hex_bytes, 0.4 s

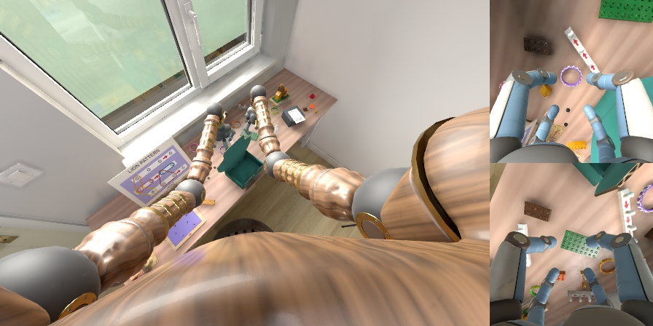R 69 921 689, 0 100 0, -68 0 74, 83, tips 0 -51 178, 52 0 179, 0 52 179, -52 0 179. L -141 926 579, 0 100 0, 89 0 46, 84, tips 0 52 179, 52 0 179, 0 -52 179, -51 0 179. Base. Camera 1795, 0 90 43, 100 0 0

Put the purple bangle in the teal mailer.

7FF7FA7FD8008008009268008008008008008008008008008008008007FB8037FD80080080091880080080080080080080080080080080080087738A9BB
